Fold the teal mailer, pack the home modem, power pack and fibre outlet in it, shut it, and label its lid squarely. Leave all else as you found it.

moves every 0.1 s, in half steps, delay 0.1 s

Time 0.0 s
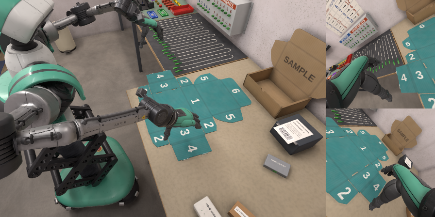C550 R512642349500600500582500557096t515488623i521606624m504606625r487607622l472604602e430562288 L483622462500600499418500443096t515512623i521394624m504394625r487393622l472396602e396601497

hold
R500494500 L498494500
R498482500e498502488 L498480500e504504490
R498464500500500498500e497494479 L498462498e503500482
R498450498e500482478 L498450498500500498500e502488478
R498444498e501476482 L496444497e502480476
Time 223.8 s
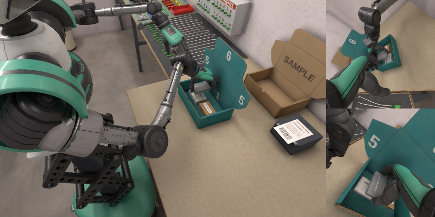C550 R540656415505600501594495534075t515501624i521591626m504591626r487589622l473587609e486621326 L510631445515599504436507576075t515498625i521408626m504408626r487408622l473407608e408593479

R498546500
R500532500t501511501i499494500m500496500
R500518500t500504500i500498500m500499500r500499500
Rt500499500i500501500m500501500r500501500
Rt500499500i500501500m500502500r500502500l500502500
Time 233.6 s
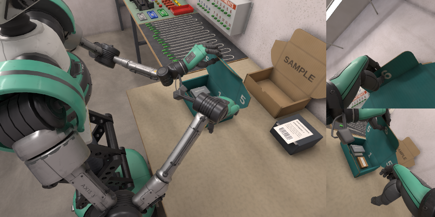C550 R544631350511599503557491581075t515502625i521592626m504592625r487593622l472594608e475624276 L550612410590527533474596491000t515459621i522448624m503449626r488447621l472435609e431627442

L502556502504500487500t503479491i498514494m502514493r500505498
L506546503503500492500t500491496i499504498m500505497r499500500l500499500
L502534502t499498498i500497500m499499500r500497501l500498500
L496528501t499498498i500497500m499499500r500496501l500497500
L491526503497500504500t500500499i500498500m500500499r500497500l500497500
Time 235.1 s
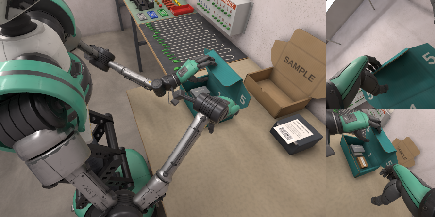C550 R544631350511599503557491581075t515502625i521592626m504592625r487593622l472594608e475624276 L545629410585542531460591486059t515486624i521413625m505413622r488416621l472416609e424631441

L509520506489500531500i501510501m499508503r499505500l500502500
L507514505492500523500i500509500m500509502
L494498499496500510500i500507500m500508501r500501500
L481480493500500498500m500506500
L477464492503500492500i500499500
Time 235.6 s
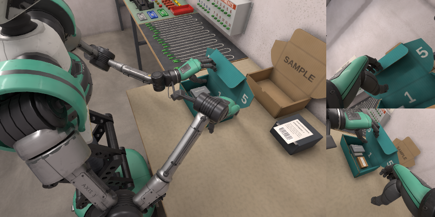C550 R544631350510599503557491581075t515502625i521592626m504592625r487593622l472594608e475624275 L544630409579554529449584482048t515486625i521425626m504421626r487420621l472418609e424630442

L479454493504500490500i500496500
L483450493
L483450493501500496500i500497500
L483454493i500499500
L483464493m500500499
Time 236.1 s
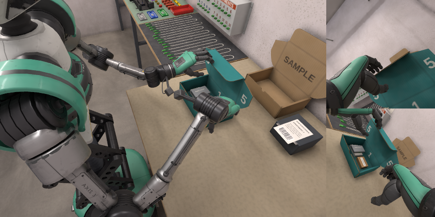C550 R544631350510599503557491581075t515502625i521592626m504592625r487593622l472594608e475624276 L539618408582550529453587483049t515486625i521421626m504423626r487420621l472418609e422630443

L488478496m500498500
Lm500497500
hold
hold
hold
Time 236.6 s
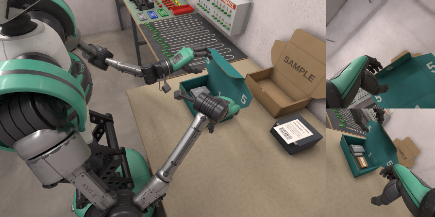C550 R544631350510599503557491581075t515502625i521592626m504592625r487593622l472594608e475624276 L538615407582550529453587483050t515486625i521421626m504421625r487420621l472418609e422630443

R508492499501500504500t500502500i500498500m500497500r500497500l501497501 L496486510497502506500t500497500i500503500m500503500r500503500l500502500e504492515
R520484499507502509500t500507500i500492500m500492500r500492500l501492502 L492468523494502511500i500501500m500501500r500505500l500505500e502484527
R538468500511504518500t500511500i500489500m500488500r500488500l500489501 L489446543489506518500t500493499i500504499m500502499e501474543
R552458502517506523500t500511500i500489500m500488500r500488500l500488500 L484434560484508526500t500496500i500505500m500504500r500503500e499464555
R564452506520510528500t500510500i500489500m500488500r500488500l500490500 L478440573474510532500t500496500i500505500m500505500r500504500l500504500e495454566
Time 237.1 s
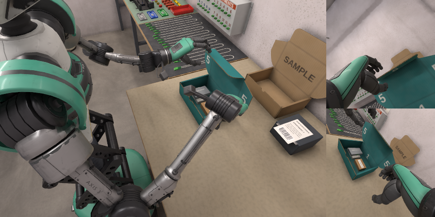C550 R551626351499599510560492579054t515512625i521581626m504580626r487581622l473581609e482621280 L535606415576561522442579479041t515480624i521425625m504424625r487425621l472423609e422625451

R567452511524516528500t500510500i500495500m500494500r500495500l500496500 L476454583468512537500t500497500i500504500
R570458516524522528500t500508500i500494500m500495500r500495500l500496500 L485482593461512538500i500501500m501500500
R570468517524526526500t500503500i500496500 L496504597458510536500t500493499i500503500m500501500
R567482521523532522500i500498500 L511522597456508535500t499500500i500501500
R561494522521536518500t500506499i500496499m500498499 L521530593454508535500t500496500i500503500m500502500
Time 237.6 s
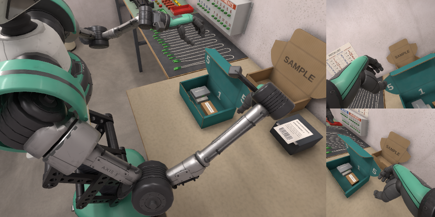C550 R568616356480592533576494564036t515521625i521572626m504572626r487572622l473574609e494614292 L532604437553584492419547464032t515475624i521429625m504428625r487428621l472426609e418613466

R555502525518540515500t500501500i500499500m500500499 L535534583454506533500t500503500i500499500m500501500
R546504526516542513500 L545538570452504531500t500502500
R540504529514542512500m500501500 L559542558453498529500
R532506529512540512500 L563544547455494525500
R521508534509534510500 L549548524469492517500
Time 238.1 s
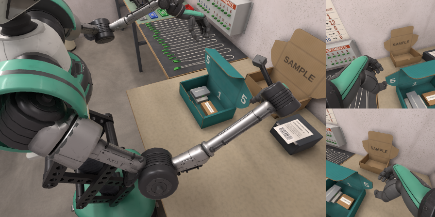C550 R580617364484583553595499530034t515522625i521571626m504572625r487572622l473574609e495615300 L545615454529583452412504453034t515477624i521429625m504429625r487428621l472426609e429608465

R506514535505526507500 L528550501484492510500
R492528539504516503500 L515550480495494503500
R486540538 L511546467500496500500
R484548536500504500500 L512542463500496500500
R487544530498504500500t500504500i500496500m500498501r500497500l500497500 L512534465502494500500t500498500i500503500m500502500r500503500l500503500
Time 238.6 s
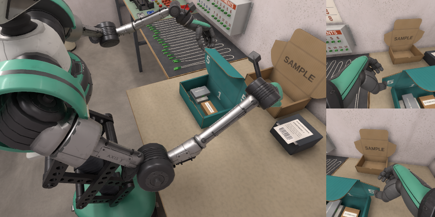C550 R579624373488582556598500520034t515522625i521571626m504572625r487572622l473574609e491619305 L549625449529582450413500450034t515477624i521429625m504429625r487428621l472426609e432612460

R493528519500504500500t500506500i500494500m500496501r500495500l500495500 L507522479t500496500i500505500m500504500r500505500l500505500
R497510508t500506500i500494500m500495500r500495500l500495500 Li500505500m500504500
R498500500500502498500t500506500i500494500m500494500r500495500l500495500 L500498500500498498500t500497500i500505500m500505500r500505500l500505500
Rt500505500i500494500m500494500r500495500l500495500 L498498500500496500500t500497500i500505500m500505500r500505500l500505500
R498500498500504500500t500505500i500494500m500495500r500495500l500495500 L498500500500496500500i500505500m500505500r500505500l501506500
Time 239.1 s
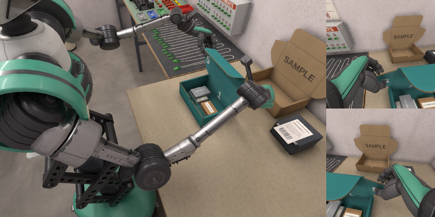C550 R578628376490582556598500518018t515530625i521562626m504564626r487565622l472567609e489621305 L550628446530582452415500447023t515473624i521436625m504435625r487436621l472433609e432613459

Rt500505500i500494500m500494500r500495500l500495500 Lt500497500i500505500m500505500r500505500l501506500
R498500500500504500500t500505500i500494500m500494500r500495500l500495500 L498500500500496500500t500497500i500505500m500505500r500505500l500506500
R498498500500504500500t500506500i500493500m500494500r500495500l500495500 Lt500496500i500505500m500505500r500505500l500506500
R498498500500504500500t500501499i500493499m500494499r500495500l500495500 L498500500500496500500t500496500i500505500m500505500r500505500l500506500
R498500500500504500500m500494499r500495500l500495500 L498500500500496500500t500496500i500506500m500505500r500505500l500506500
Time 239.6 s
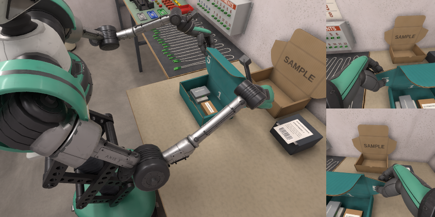C550 R577628375492582557599500514002t515536625i521553626m504555625r487557622l472559609e489622305 L550628446532582452417500445010t515468624i521443626m504443625r487443622l472443610e432614459

R498500500500504500500t500504499m500499500r500493500l500493500 L498500498500496500500t500496500i500506500m500505500r500505500
R496500499500506500500t501510498i500497499m500501500r500492500l500493500 L496498497500494500500t500496500m500505500r501500500
R484500497500516500500t501515496i499495498m500500499r501498499 L485500490500484500500t500496500
R468500497500528500500r501496498 L475500480500472500500t500498499i500503499m500500499r500501499l500504500
R461500502500536502500i499494498r501495498 L472500471500464500500t501494498i499505498m500501498r500502499
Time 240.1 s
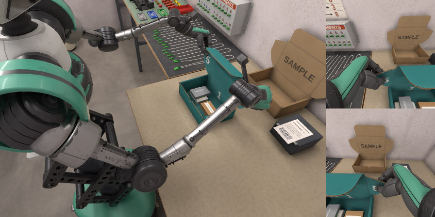C550 R574628374501582557600500499000t515538624i521551625m504554625r487554623l472550609e485625305 L547628445538582458426500433001t514464624i521450626m504447625r487445622l472449610e429616458

R460500508500538502500t501512496r501495498 L475500466500462500500t501490497i499506498m500503498e490522484
R461500516500538500500m500498499e471522514 L480500462498462500500t502491497r501503499
R462500524500538500500i500493497r501494498e480514511 L487500457498464500500t503491498i500506498m500504499
R466498535502532500500t503510497r501496498e489506520 L498500451498468500500t504492498i500509497m500505498
R471500542502526500500i499491497r500499500e498500524 L507500446500472500500t504493498i499509496
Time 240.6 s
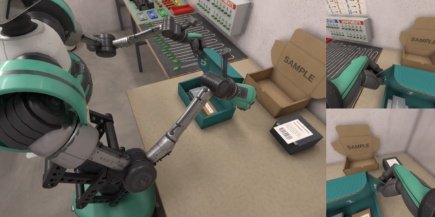C550 R566628378519582554595500468000t516539624i521556627m504552624r488549621l472550609e479630308 L543628437550582472451500413000t516462624i522446627m504450624r488447621l472451610e430621452

R478500547500520500500t501508497i499489496r499500500e509492520 L515500448500478500500m500501499
R483502542500514502500t499506498i499490497r500501500e518488511 L516502454500486500500t500494498i499509497
R493504521502500502500t498501499i501494498r500499500e513492494 L508504475498502500500t498497499i501504499
R500506498502486502500t497498500i501495499m500501500r501500500l500501500 L500506498498514500500t497500500i502502500r500499500l500499500
R509506481502476502500t497498500i501494498m500501500r500501500l500502500 L495506517498524502500t496501500i501501500m500498500r500498500l500498500
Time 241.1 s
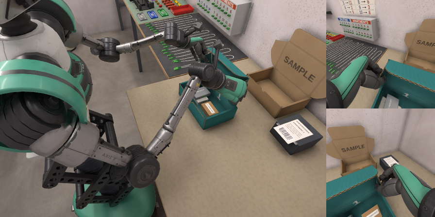C550 R564628381523582552592499461005t520537624i521563628m504552624r488549621l472550609e481628308 L544628434552582477458501409002t519463624i521442627m504450624r488447621l472451610e433622448

R519506473502474502500t497499500i501496498m500503500r500503500l500503500 L496504528498526502500t497502500i501500500r500497500l500497500
R522506475502476502500t498498500i501498499m500503500r500503500l500503500 L501504531498524500500t498503500i500499500m500497501r500497500l500497500
R521502483500480500500t499495500i500504499m500506500r500508500l500505500 L504502527498518500500t499506500i500494499m500493501r500494500l500493500
R511498492t499490500i500512499m500512501r500514500l500516500 L503498517500510500500t499511500i500484498m500487501r500490500l499484500
R505498497t499486500i499516497m500515501r500518501l500516500 Lt499515500i500488497m500486500r500488500l500484500
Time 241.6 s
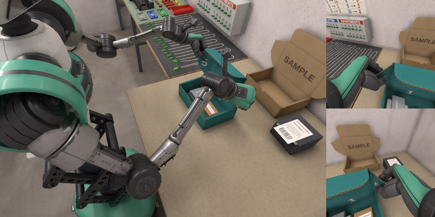C550 R568628376513582556597500477015t516532624i521564626m504560624r488558621l472559609e483627301 L544628439547582467443500418015t516470624i521438627m504442624r488440621l472441610e429620454

Rt499490500i500510499m500512501l500512500 Lt499511500i500489499m500486501r500489501l500488500
Ri500503500r500508500l501509500 Lt500504500r499492501l501491500
hold
Ri500498500
Lr500499500e502518476
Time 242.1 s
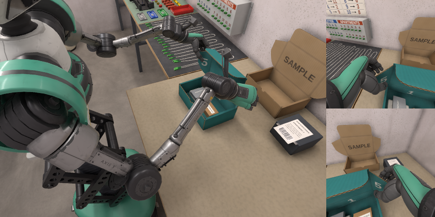C550 R569628376513582556597500477036t515522624i521573625m504572625r488572621l473575609e483627301 L544628440547582467443500418037t515479624i521427626m504428625r487428622l472426610e429620454

Li500501500e503532454
Le505536442
L500500500500500500500e506530448
Le503518466
hold
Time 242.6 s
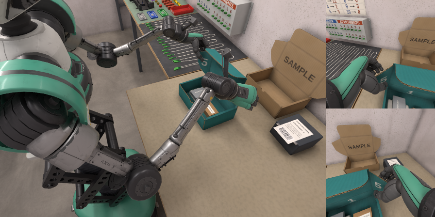C550 R569628376513582556597500477036t515521624i521572625m504572625r488572621l473575609e483627301 L544628440547582467443500418036t515479624i521428626m504428625r487427622l472426610e430627443

hold
hold
hold
R501498494500490502500t500499500m500501500r500501500 L496500501500512502500i500499500l500499500
R506498491498478502500 L493500507499526504500
R511498484497462504500 L490498515501542504500
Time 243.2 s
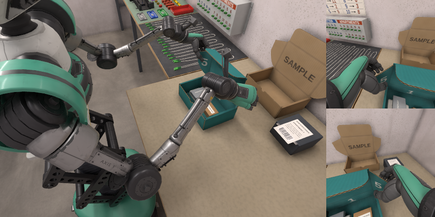C550 R569628376510582556598501481036t515521624i521572625m504572625r488573621l473575609e484626300 L543628440545582465439499421037t515479624i521428626m504428625r487427622l472425610e429627444

R513500480495448503500 L489498518503554507500m500499500r500499500
R513498480496440501500 L491498519503562505500
R513498484494440497500i500501500l500501500 L495498515506564503500
R512496488493440493500 L500498512508564499500
R511496492493442491500 L504498513511564498500
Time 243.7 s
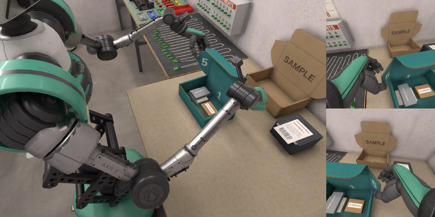C550 R571628371484585550596501528037t515521624i521573625m504573625r488573621l473575609e491618294 L540628443520585452408499460037t515479624i521427626m504427625r487426622l472425610e430619454

R513496496496442489500 L508496511511564496500
R514498500496440487500 L514494512509562493500t500501500
R517498505498440488500 L518496511510562489500
R519496507500442486500 L523496508511560484500
R523494520504446476500 L533494495512554474500
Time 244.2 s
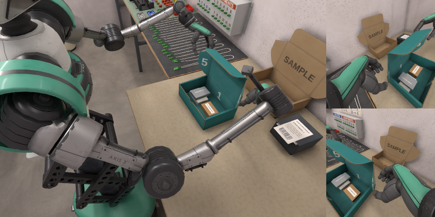C550 R574628371470589535569495572037t515521624i521573625m504573625r488573621l473576609e501607302 L543628446499589454401506515038t515479624i521427626m504427625r487426622l472425610e443608455

R523492532507452469500 L541492482513542468500i500499500r500499500l500499500
R513492543511464469500 L540490466511526469500
R502492547512476476500t500498500i500502500m500503500r500503500l500502500 L529490458506510475500t500502500i500498500m500498500r500498500l500497500
R491494541509494483500 L512494463504490487500
R485494530501510492500t500497500i500503500m500503500r500503500l500503500 L500498474503474496500t500503500i500498500m500497500r500498500
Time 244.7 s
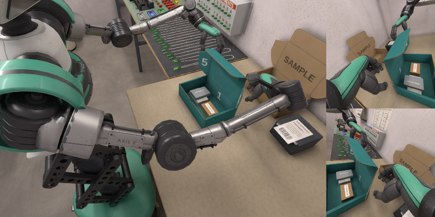C550 R578626381480592534539475589040t515519624i521575625m504575625r488576621l473577609e504601311 L552626439510592462411526538041t515481624i521425626m504425625r487425622l472422610e448606451

R479498517498524500500t500497500m500502500r500502500 L493498479502464502500i500498500r500498500l500498499
R478500513498534502500t500501500i500501500m500501500r500499500l500499500 L491500478499460504500t500499500i500501500m500501500r500501500l500501500
R475502514500538500500t500507500i500497500m500499500 L492500474500460502500
R472500520503536496500t501513499i500494500m500497500r500497500l500497500 L493502466500462498500t501496500i500503500m500503500r500503500l500503500
R468502521510532491500t503522495i500490498m500494499 L492502462500466488500t502495500m500501500
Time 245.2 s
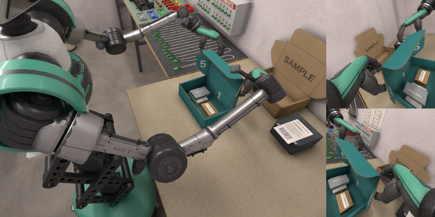C550 R572626385491592537561475575039t512520624i521574625m504575625r488575621l473577609e497613304 L551626433521592468403524507042t511483624i521426626m504426625r487425622l472423610e439616451

R465504517516528486500t505524494i499489498m500493499r500498500 L488506462500472478500t504489499i500505499m500502499
R461508504523514481500t505496501i500502501m500499501 L475512468499484469500t505483497i500508498m500504499r500504500l500504500
R457512491526500478500t505487503i500506502m500502501 L462518474500498465500r500506500l500505500
R454522482526492476500t505484503i501506501 L457522479500508465500t505504502i500497501m500500501r500499500l500499500
R457526481524488478500t505489501m500502500r500501500 L457526481499514467500t505511502i500493501m500496501r500496500l500496500
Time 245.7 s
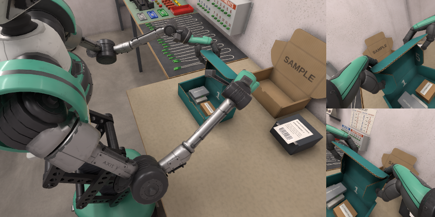C550 R564628386509585552563455563035t514522624i521572626m504572625r488573621l473576609e482626294 L546628427544585471411545496026t512471622i521431624m504430624r487430622l472428609e422628448

R463532480521482481500t504493500l500501500 L460532483499520471500t504512502i500494501
R469536481519478485500t503496500 L463536488500524476500t503508500i500496500
R477538482516474490500t502499500i500499500r500501500 L471538493499528482500t502504500i500499500
R484534483511468492500t500501500r500499500l500499500 L478536500498530488500t502504500i500498500m500497500r500497500l500497500
R496522487503466496500i500499500l500499500 L488522510499532496500t501504500i500497500m500496500r500496500l500495500
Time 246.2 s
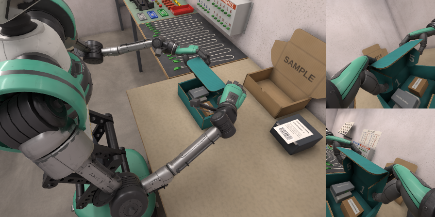C550 R556635382509574567544437564047t517513625i521576626m504574625r488574621l473576610e474630289 L537635423555574461424564512047t517485624i521422626m504425626r487426622l472424609e410626455

R504508488496466499500t499500500i500499500r500501500l500501500 L496508513501532504500t500503500r500496500
R510500489489470504500t500499500i500500499m500502500r500502500l500502500 L500496514502530511500
R512500488487474506500t500498500i500499500r500503500l500503500 L499496516504528515500t499499500m500501500r500501500l500501500
R510498489487480506500i500498500m500502500 L500496514504520513500t499490499i500504499m500503499r500505500l500505500
R506498491491486505500t500499500 L498496510505514509500t499482498i500508499m500505499
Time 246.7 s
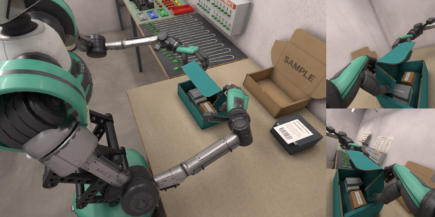C550 R557637379490577563527441576051t517512625i522581626m504575625r488576621l472578610e485623293 L536637426539577450426559532054t516489625i521418626m504422626r487422622l472420609e418621458

Rt500501500 Lt500477497i500512499m500506499
R500498498498498502500i500497500 L498498502502502502500t501489499i500508500m500503500
Ri500497500 Lt501497500i500508500m500504500r500504500l500504500
Lt501502500m500503500r500506500l500507500
Ri500498499 L498502500500498502500t500501500i500505499m500502500r500504500l500504500
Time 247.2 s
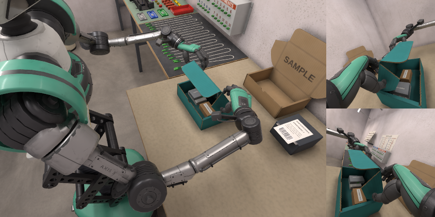C550 R557637378486579560525444579049t517512625i521578626m504576625r488577621l472579610e487622293 L535636427534579449425556536031t516473623i521424626m504430625r487430622l472428609e419620459

L494500501503490505500t500499500i500501500m500499500r500498500l500498500e483492516
L489496502507478507500i500498500m500497500r500495500l500494500
Ri500501500 L481490503512464514500t501500500i500498500m500496500r500494500l500494500
L477482502515456521500t500499500i500501500m500499500r500499500l500499500
Ri500501501 L482470497516456529500i500501500r500499500l500499500
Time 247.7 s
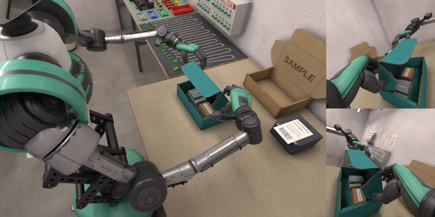C550 R557636378486579560525444579050t517513625i521579625m504576625r488577621l472579610e487622293 L532635428536586464413545522034t516473623i521421626m504427625r487426622l472423609e412615466

L491464492516460539500t500503500i500498500m500497500r500497500l500497500
L500460490516466549500t500513501i500491500m500490501r500490500l501494500
L506458489515474557500t500507501i500499500m500498501r500499500l500496500
Ri500498500 L511458484513478559500t500510501i500497500m500496501r500497500l500496500
L512462476513476557500t500511501i500494500m500493500r500493500l500492500
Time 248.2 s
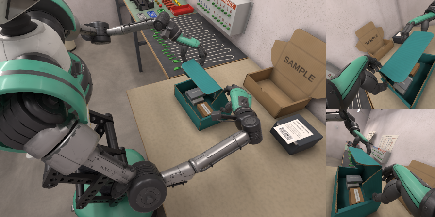C550 R557636378486579560525444579050t517513625i521580626m504576625r488577621l472579610e487622293 L531626426503598482400503500047t515482624i521418626m504422626r487421622l472418609e430608464

L514470462514468551500t500515500i500491500m500489500r500489500l501493500
Ri500497499 L520476451515460543500t500510500i500495500
L527484433513458534500i500500499l500498499
L533492424510460526500t503498500i500500499m500500499r500501500l500499500
L527512432508474513500t505496501i500499500
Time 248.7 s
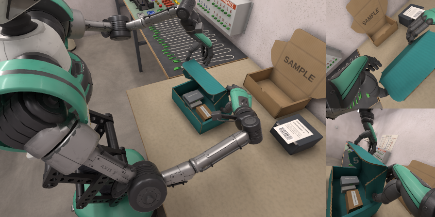C550 R557636378486579560525444579050t515512625i521578625m504576625r488577621l472579610e487622293 L535621413472595487411469467074t509500624i521411625m504412625r487411622l473412609e455597448

Rt501502500 L521534449506490501500t506486501i500503501m500504500r500503500l500501500e522498465
Rt502503500 L507546471506498491500t507473500i499511501m500507500e494516497
R497500504t500505500m500499500r500498500l500498500 L497546483505500483500t510466498i499515500m500508499r500503500l500502500e480526513
R495488495t500509499i500497500m500498499r500495500l500495500 L494532487505500483500t513466495i499516498m500510498
R495472479t501512499i500495500m500497499 L496518489504500488500t512509501i500496499m500497500
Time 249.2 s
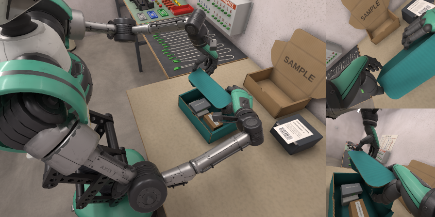C550 R558636377485579560525444579050t514511624i521578625m504576625r488576621l472578610e487622293 L536628407478597491411476462046t503482623i520423626m504420624r487415622l473413609e455599446

R492456450496506499500t502509500i500495500 L499518492503498492500t514514502i501491500m500494501
R488448425492514501500t502503500i500497500m501500500 L501518494503498494500t515517502i501490500
R477456415481528505500t501499500i500501500e462484399 L499514496503500494500t511510500i500497500
R466466424474542510500t499502500i500497500m500497501r500498500l500498500 L494508497503500492500
R461476439470550511500t498503500i501497500r500496500l500496500 L494504499503500492500t499499500i500501500
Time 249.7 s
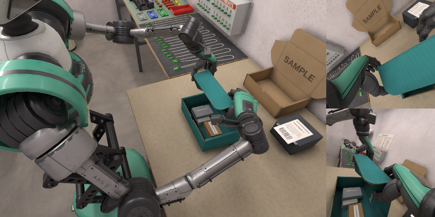C550 R554626359494585553541454579044t516515624i520576625m504573625r488571621l472573610e480619273 L537631406485599494410484461066t522496624i521415625m504416625r487415622l473413609e454602447

R463480451470550511500t499503500m500498500 L496504499501500492500t495496500
R471486465476542508500t499502500i500498500 L498506502501500494500t494495500
R481492477483530507500t500501500 L498508502503500492500i500502500m500502500r500502500l500502500
R490496488491516505500 L494520499512500478500t498496500m500501500r500503500l500503500
L488534496518500462500t500488500i500506500m500503500r500505500l500504500
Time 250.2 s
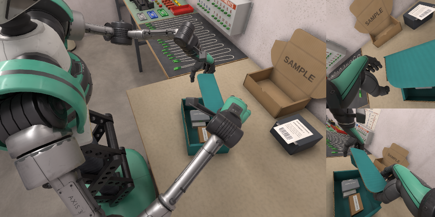C550 R548624350502593537567471568043t514515625i521575626m504571625r488568621l472570610e474611259 L536632406492600496409491460060t516491624i521417625m504417625r487416622l473415609e451604449

L483546493520500453500t499495500i500504500m500504500
R500498502500500500500 L481548491520502453500t500493500i500504500m500503500r500501500l500501500
L478550488517502460500t500503500i500499500m500501500
L474546488511500471500t500504500i500497500m500498500r500498500l500498500
L477534492507500485500t500506500i500495500m500497500r500497500l500497500
